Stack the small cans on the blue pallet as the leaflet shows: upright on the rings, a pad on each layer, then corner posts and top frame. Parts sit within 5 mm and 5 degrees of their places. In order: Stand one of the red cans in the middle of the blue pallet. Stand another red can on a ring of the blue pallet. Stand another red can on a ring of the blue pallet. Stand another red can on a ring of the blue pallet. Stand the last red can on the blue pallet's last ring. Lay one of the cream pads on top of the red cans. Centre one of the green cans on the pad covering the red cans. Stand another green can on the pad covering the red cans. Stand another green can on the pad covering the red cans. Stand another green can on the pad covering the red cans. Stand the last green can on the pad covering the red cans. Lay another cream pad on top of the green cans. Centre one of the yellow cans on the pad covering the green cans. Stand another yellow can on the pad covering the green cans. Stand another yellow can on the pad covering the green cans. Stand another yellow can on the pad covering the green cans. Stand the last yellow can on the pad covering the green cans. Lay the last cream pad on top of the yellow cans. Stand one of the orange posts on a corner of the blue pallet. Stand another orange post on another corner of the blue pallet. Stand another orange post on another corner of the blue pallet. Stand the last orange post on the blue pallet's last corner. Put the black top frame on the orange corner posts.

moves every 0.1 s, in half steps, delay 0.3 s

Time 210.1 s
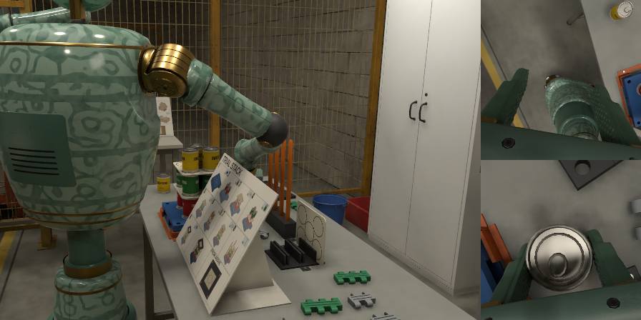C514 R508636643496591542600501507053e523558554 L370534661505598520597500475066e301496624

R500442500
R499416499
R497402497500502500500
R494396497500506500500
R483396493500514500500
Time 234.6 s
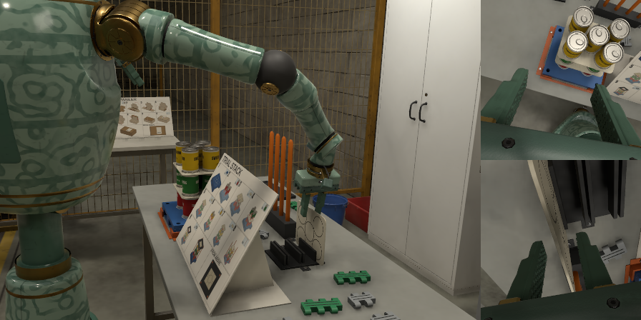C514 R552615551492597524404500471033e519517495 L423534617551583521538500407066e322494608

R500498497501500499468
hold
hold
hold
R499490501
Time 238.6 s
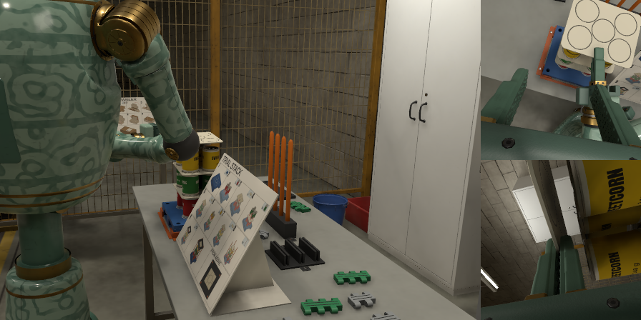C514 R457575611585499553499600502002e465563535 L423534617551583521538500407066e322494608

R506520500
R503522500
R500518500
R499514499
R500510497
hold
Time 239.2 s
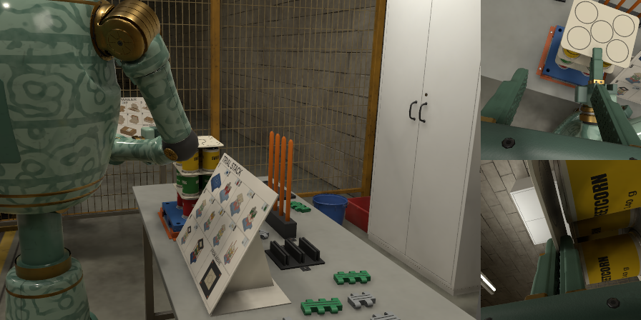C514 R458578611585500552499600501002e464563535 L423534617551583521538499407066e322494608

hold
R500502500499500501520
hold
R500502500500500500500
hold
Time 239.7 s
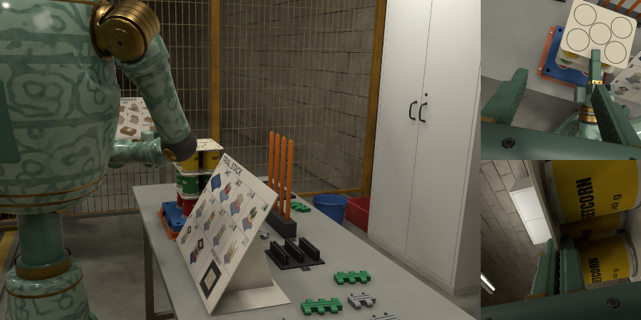C514 R458580611585500552499600501002e464564535 L423534617552583521538500407066e322494608

R497498497 L499498501
R484498488 L488494508
R463500477e479510492 L474490518
R437498466497500500500e458520481 L456490532
R418494463494498500500e439526469 L443490544
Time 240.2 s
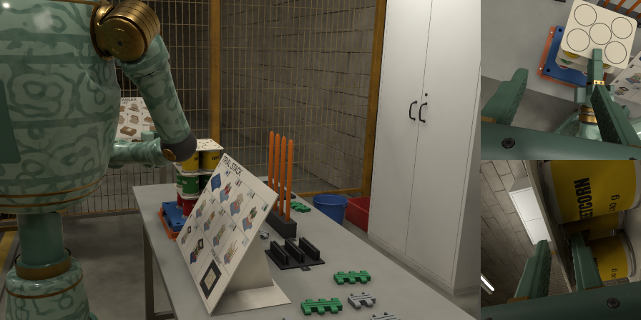C514 R457581610585500552499600501022e463564535 L423534618551583521538500407066e322494608

R419486482491496502500e435520478 L434490549
R430476506489496502500e441506500 L431490552
R451462539487494501500 L431494555
R471450567484492501518 L431494557
R492446583481490503500 L436494552
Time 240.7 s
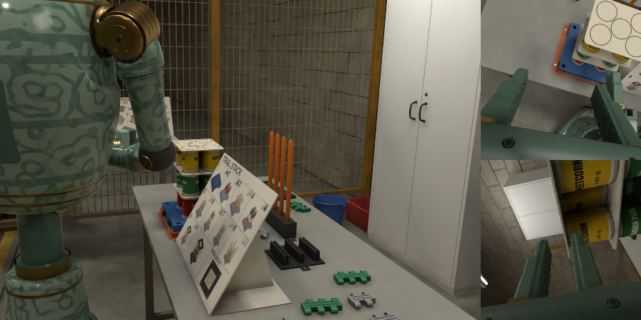C514 R439579604584505554498600495022e451569530 L408531629552583521538500407066e311494606

R510444588479488503500 L444494545
R524442583479486503500 L460494531
R537442580479486503500 L475496517
R544442576477484505500e554442557 L488498508
R552442572476482506500e564438550
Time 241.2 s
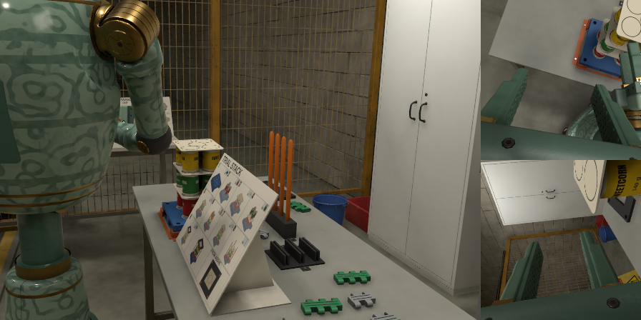C514 R435565624579516559497597478040e447561544 L391529643552583521538499407066e298496603

R560444564474480504500e570438539
R565444557474478504500
R570446547474476504500 L501498499
R576446539473476503500
R583448530470474503500
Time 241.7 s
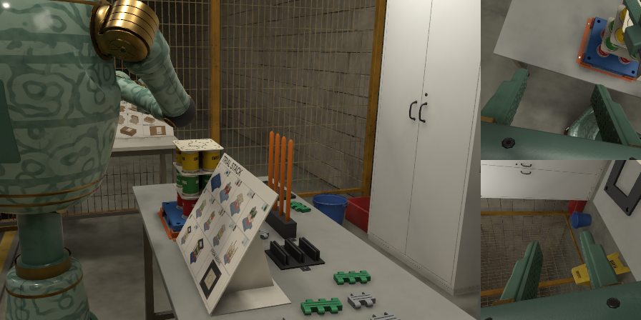C514 R448549644568533566500589455040e461546558 L389529645552583521538499407066e296496602

R585452520470472503500
R589456506470470503500
R592460498470470503500
R593466486470468503500
R593472475469468501500
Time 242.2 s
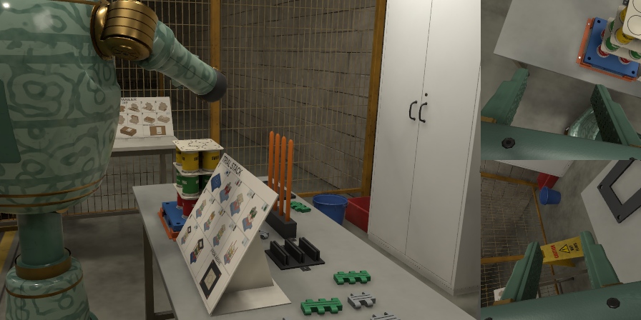C514 R470535653550553569512574434040e482529560 L389529645552583521538499407066e296496602

R594478464467468500500
R591486455467466500500
R589494449467466500500
R585502442467466500500
R583512436466466498500
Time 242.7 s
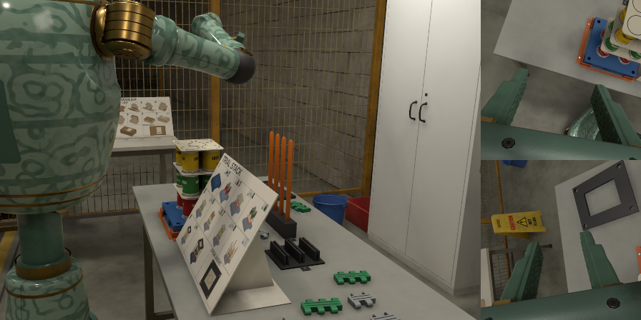C514 R497527647529573562534553422040e500516550 L389529645552583521538499407066e296496602

R580524430466464498500
R573536429468466497500
R567550428469466496500
R557564435469468496500
R547576441469468496500
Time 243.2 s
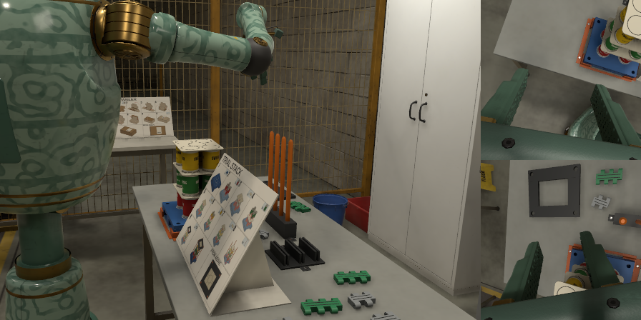C514 R520530630513589544561528426040e509509540 L389529644552583521538499407066e296496602

R532586455472470496500
R521586470476474495500
R511568482483482496500
R502542493490490498500
R499518499
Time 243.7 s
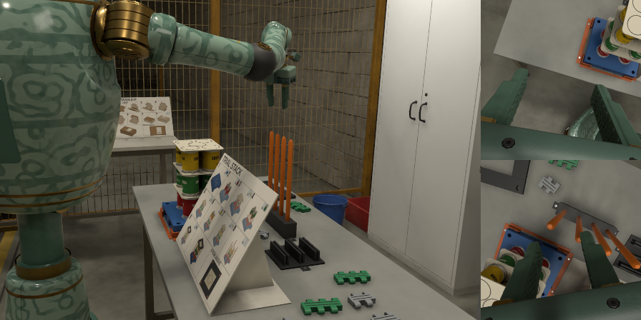C514 R533551615507598521582506443040e512512535 L389529644552583521538500407066e296496602

R499504499
hold
hold
R498512491
R495526483
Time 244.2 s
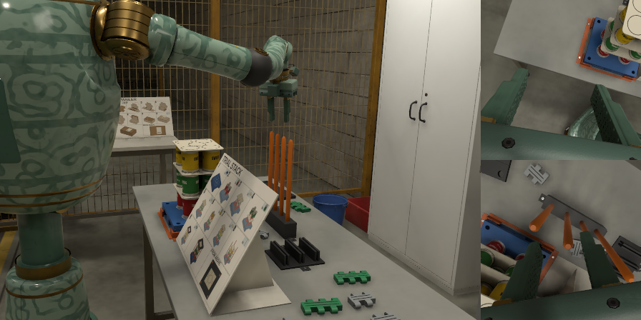C514 R534559614507599515586501449040e510516537 L389529644552583521538500407066e296496602

R494538481501500499500
R494546484
R496544490
R499536496
R500532500
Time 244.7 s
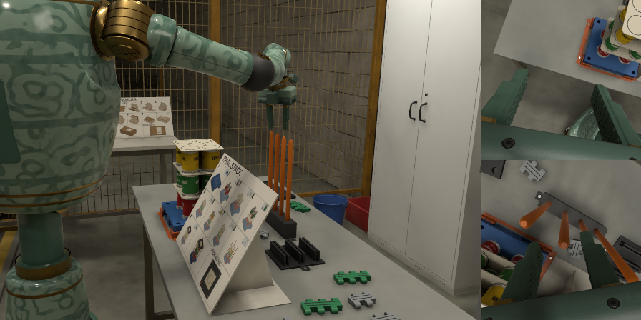C514 R533566611508599515586501449040e511519533 L389529644552583521538499407066e296496602

R500530500
R499522499
R499514499
R500508500
R500502500
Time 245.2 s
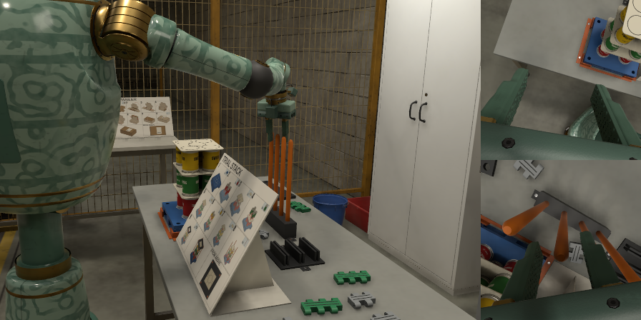C514 R533576610508599515586501449040e510523531 L389529645552583521538499407066e296496602

hold
hold
R499498499501500501460
hold
hold
hold
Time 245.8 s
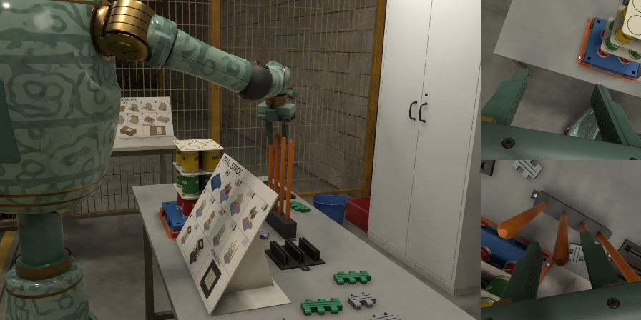C514 R533578610508598515586501449040e510524531 L389529644552583521538500407066e296496602

R500488500
R500470500
R500444497
R500422497
R490416504500500500500
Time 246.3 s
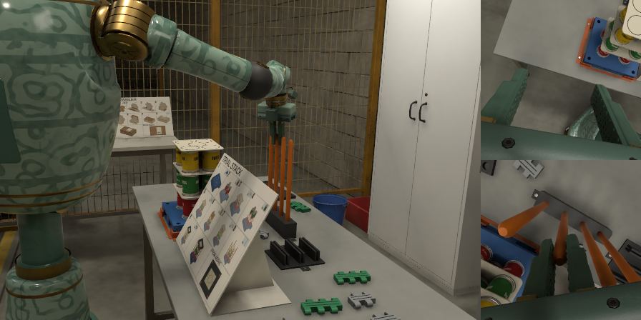C514 R533577610507598516586502449013e510523531 L389529645552583521538499407066e296496602

R468430515
R446446527
R426458540500498500500
R415466550
R412476552499498501500
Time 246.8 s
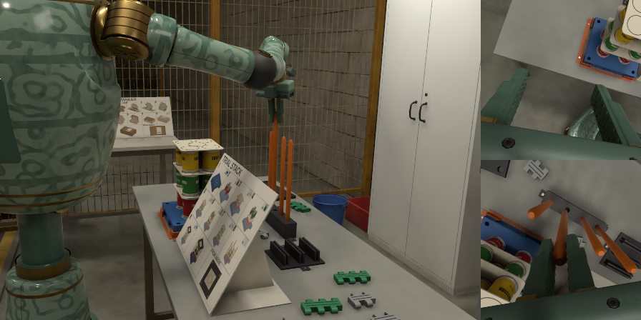C514 R530558611508598516586502449013e512517532 L389529644552583521538500407066e296496602

R411488554500496500500
R412498555500496500500
R415508558
R418518561501498501500
R422528560
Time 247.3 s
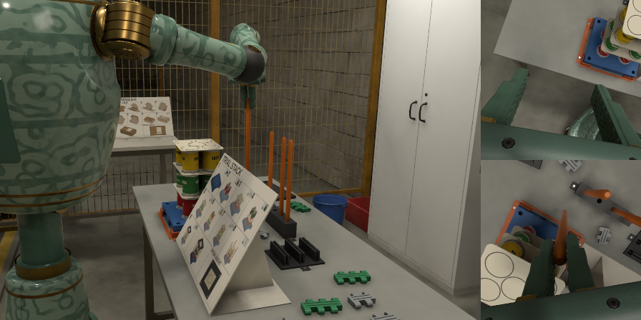C514 R507551624507599515587501451013e505514545 L389529645552583521538500407066e296496602

R431536555501498499500
R447536543501498499500
R470530524
R487522509
hold
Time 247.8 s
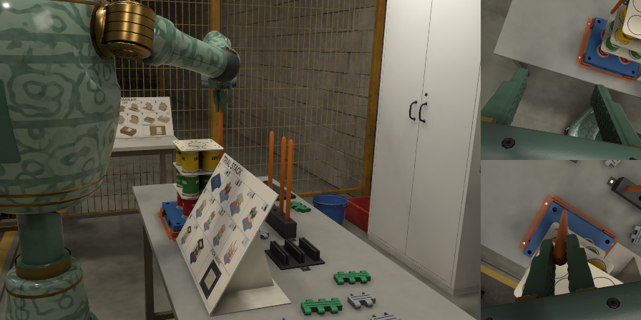C514 R485557641506599515588501452013e488515561 L389529645552583521538500407066e296496602

hold
hold
hold
R500516497500500500509
R499534496
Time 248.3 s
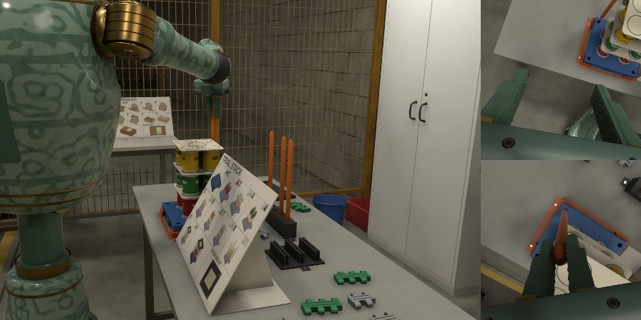C514 R481562644507599516588502453013e484517564 L389529644552583521538500407066e296496602

R500540497
R499540499
R499536499
R499532499500500500509
R500528500
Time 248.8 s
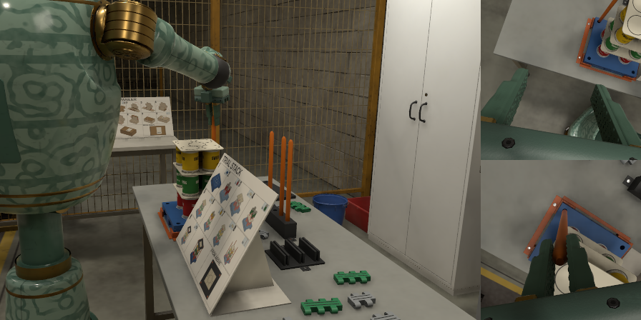C514 R481569644507599515588502453014e483520563 L389529644552583521538499407066e296496602

R501522499
R501516499
R499512499
hold
hold
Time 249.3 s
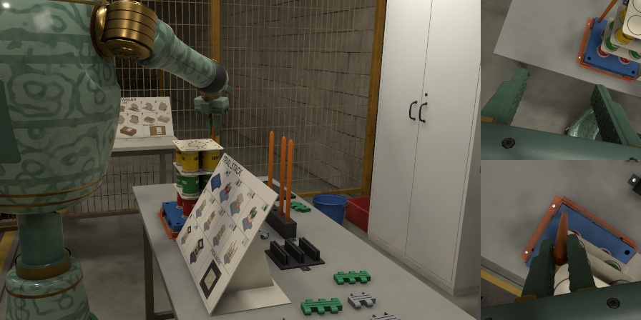C514 R481577644507599515588501453014e481523563 L389529645552583521538499407066e296496602

hold
hold
R500500500
hold
hold
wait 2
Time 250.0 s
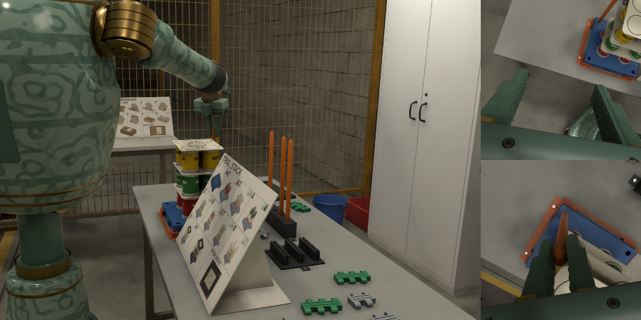C514 R481578644507599516588501453014e481524563 L389529644552583521538500407066e296496602

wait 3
R500500500500500500510
R500500500500500500504
hold
R500498497500500500497
R500494497
R500480497501500501497
R501460499
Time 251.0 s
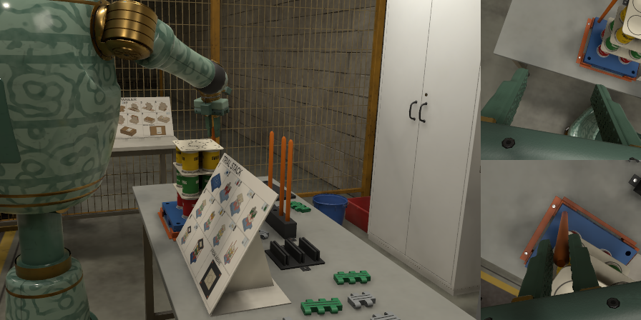C514 R481578644507599515588501453018e481523563 L389529645552583521538499407066e296496602

R501440499
R506430497
R532444493
R560462486
R582474477499502501500
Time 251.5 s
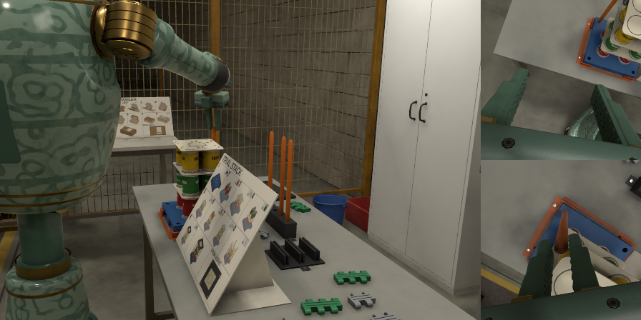C514 R481570644506599516588502453018e483521563 L389529645552583521538499407066e296496602

R593478472
R596482470500504500500
R595486465499504499522
R594488461
R590494459500502500500
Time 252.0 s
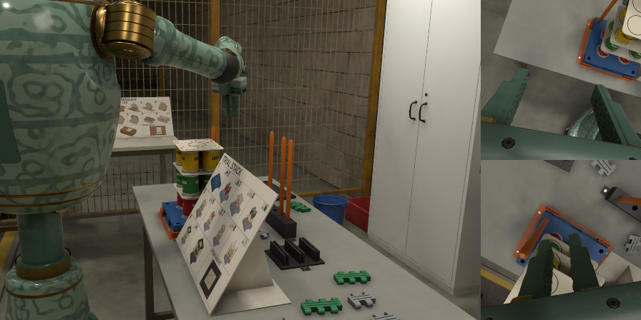C514 R498559640506599516588502452018e491516559 L389529645552583521538499407066e296496602

R586500458
R574504460500502500500
R548510473
R525514486
R509508495
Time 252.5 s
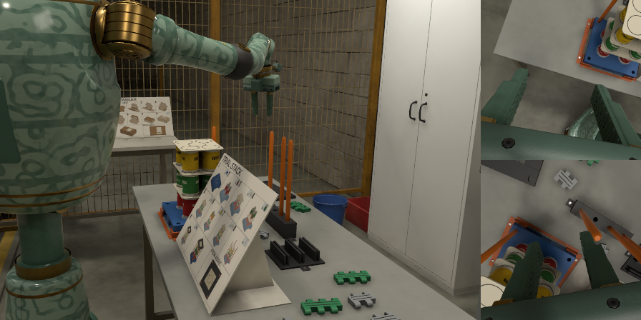C514 R524557629506599515586502450040e500513552 L389529644552583521538499407066e296496602

hold
hold
R497500497
R495512491501502499500
R491526484
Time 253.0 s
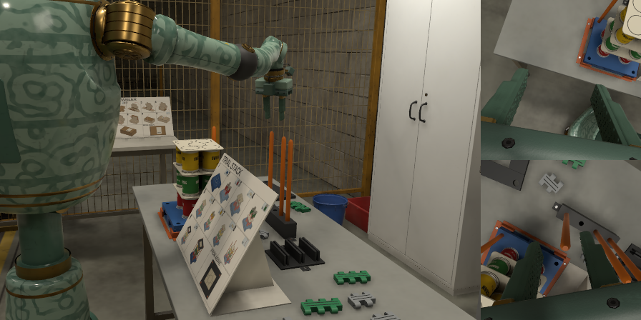C514 R531559625506599515586502449040e501513550 L389529645552583521538499407066e296496602

R490538482
R491544484
R493544490501500499500
R497536497
R500532500
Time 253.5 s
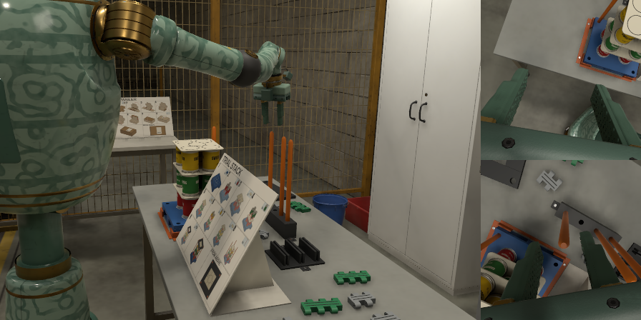C514 R530565623507598516586502449040e504518545 L389529644552583521538499407066e296496602

R500530500
R499522499
R499514499
R501508499
hold
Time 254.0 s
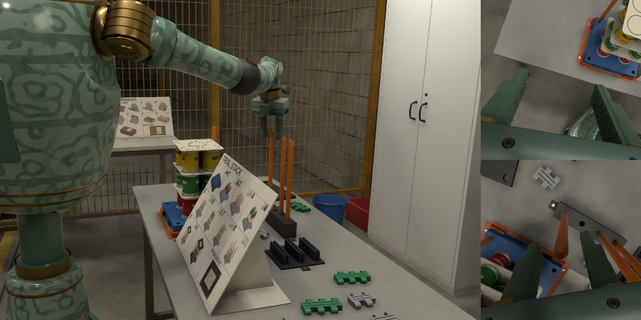C514 R529575622508598516586501449040e503522544 L389529644552583521538499407066e296496602

hold
R499498499
hold
R499498499500500500460
hold
hold
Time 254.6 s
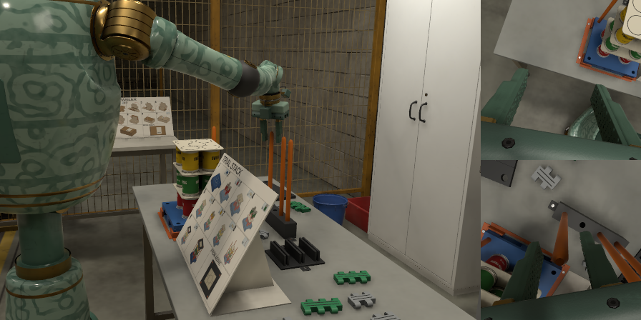C514 R529578622508598516586501449040e503523544 L389529645552583521538499407066e296496602

hold
R500496500
R500480500
R500460500
R499432499e514470498
R499412501e514460504
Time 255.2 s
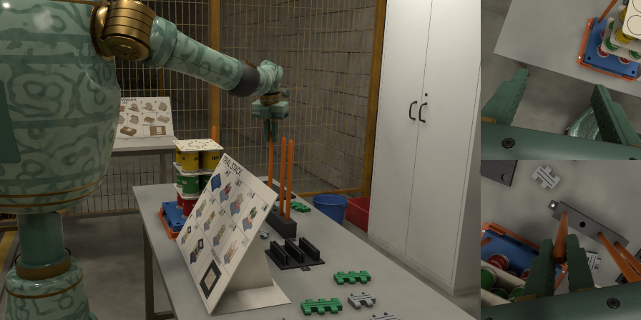C514 R529577622508598516586501449013e503523544 L389529644552583521538499407066e296496602

R494412511
R483422526
R465440548499502499500
R448458568
R435474575500502500500
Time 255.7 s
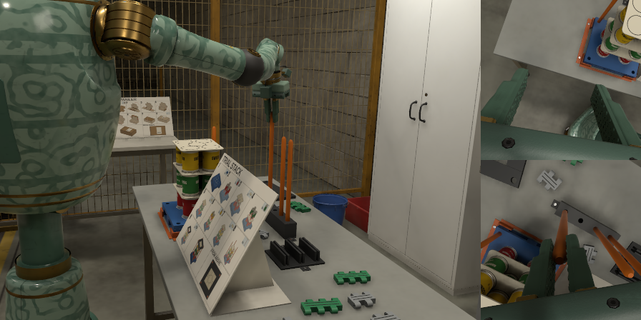C514 R529559623508598516586502449013e505515545 L389529644552583521538500407066e296496602

R427486571
R420496564501502499500
R414502556
R410506546501502499500
R405508538500502500500
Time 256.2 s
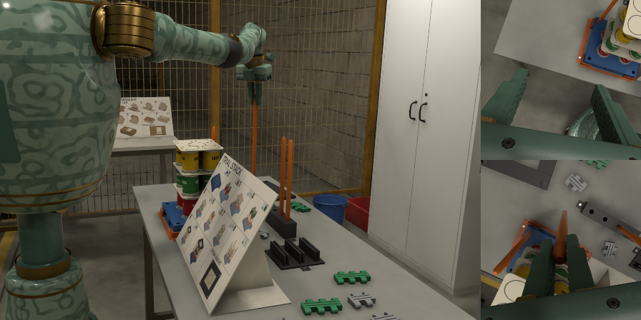C514 R514549640508599515585501447013e490505562 L389529645552583521538499407066e296496602

R401510522500502500500
R399510510500502500500
R400512496501504501500e499534499
R399512484
R402514470499502501500
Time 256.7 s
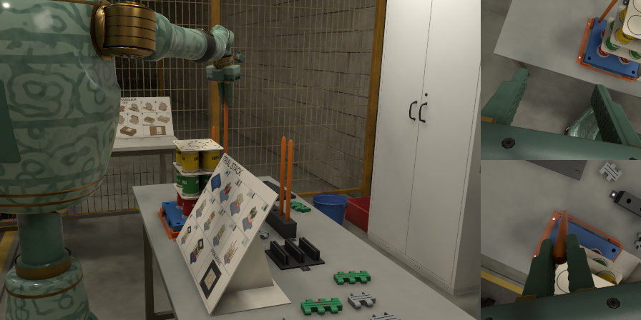C514 R488551652509598515584501446013e474504572 L389529645552583521538499407066e296496602

R406514461
R408514451499502501500
R415514445
R425520441499502501500
R438524443
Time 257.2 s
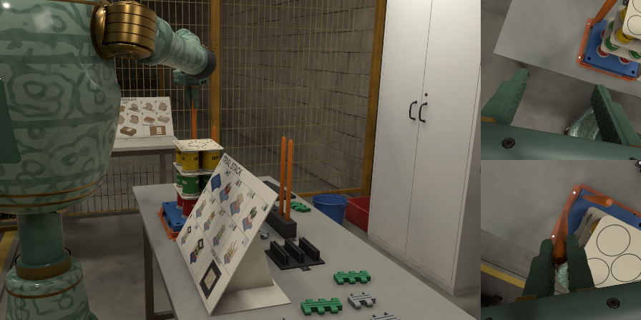C514 R460554646509598515582501443013e474515569 L389529645552583521538499407066e296496602

R461526460
R480524478
R493514490
hold
R501500499
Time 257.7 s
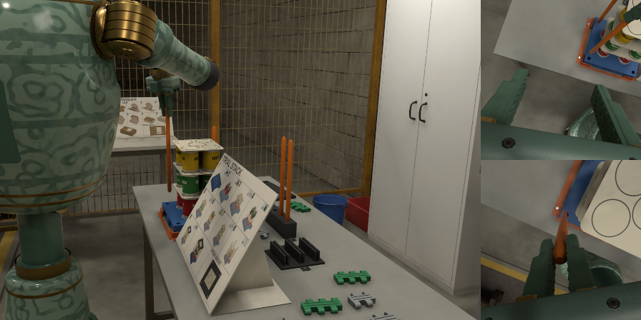C514 R442560633509598515582501442013e477522566 L389529644552583521538499407066e296496602

hold
R499502499500500500509
R500514497
R502530496
R502538496
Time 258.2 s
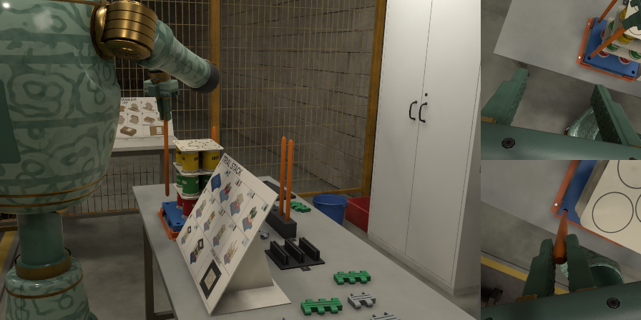C514 R441562631509599514582501442013e477524565 L389529644552583521538499407066e296496602

R500538497
R499534499500500500509
R499532499
R499528499
R500522497
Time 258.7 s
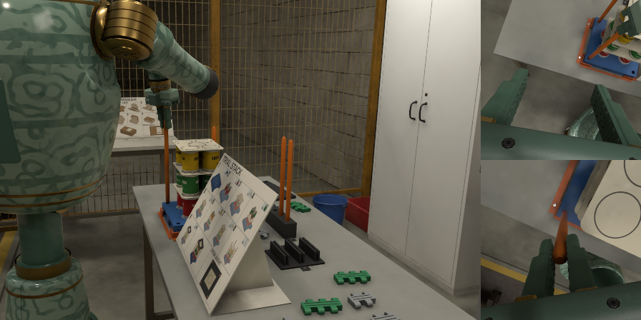C514 R441570631508599514581501442014e476528564 L389529644552583521538499407066e296496602

R500516497
R500510500
R500504500
hold
hold
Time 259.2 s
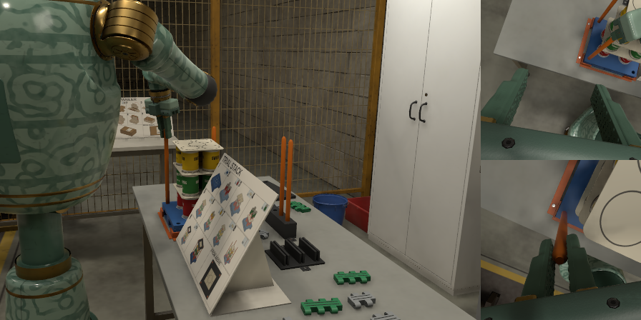C514 R441578631509599514581501442014e475532562 L389529645552583521538499407066e296496602

R500500500
hold
hold
hold
R501500499500500500510
R501500499500500500504
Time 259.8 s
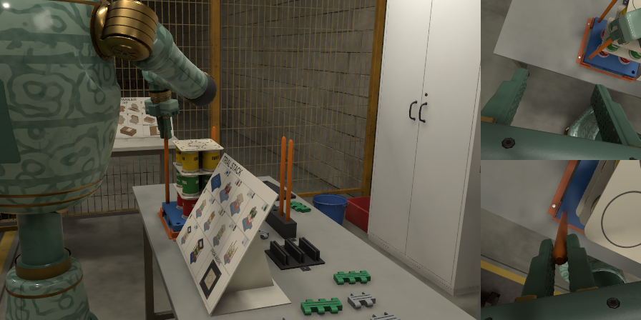C514 R441578631509599514582501442014e475532562 L389529644552583521538499407066e296496602

R500498500500500500497
R499484499
R499466499
R500444497500500500497
R503426497
R525436491
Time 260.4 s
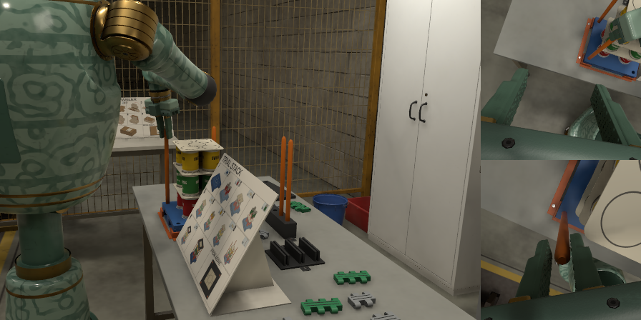C514 R441577631509599514582501442021e475531563 L389529645552583521538499407066e296496602

R552458483
R575478475
R592488471
R599494467499498501500
R599496467499496501522
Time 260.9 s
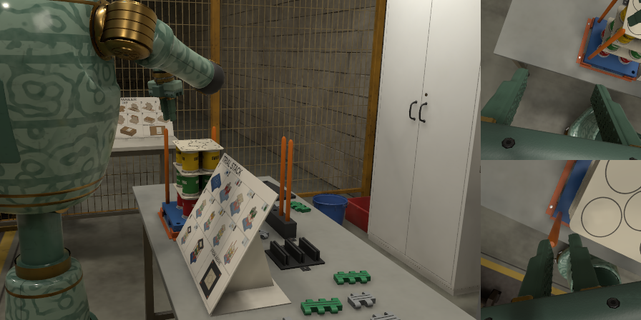C514 R446562629509599514582501442018e482523563 L389529645552583521538499407066e296496602

R598496468e551504446
R599496467500498500500e545504446
R599496467
R599496467499498499500
R599496467499496499500
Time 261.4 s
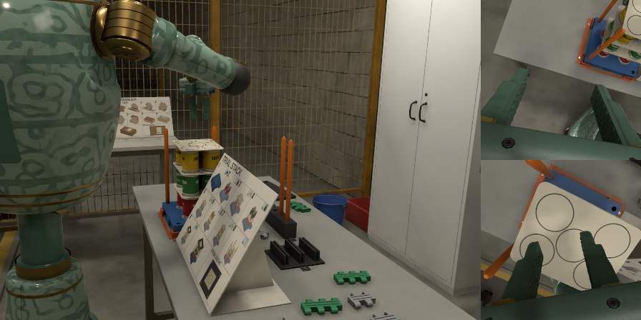C514 R474560621508599514583502444040e499523549 L389529644552583521538499407066e296496602

R598494468
R599496467500498500500
R598494468500498500500
R599494467500498500500
R598496468500498500500
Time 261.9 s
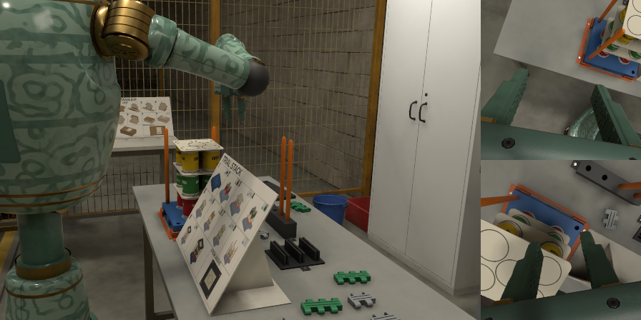C514 R502559612508599515584501446040e509522535 L389529644552583521538499407066e296496602

R594496469
R586498470499498499500
R562506479
R535514488
R513512496
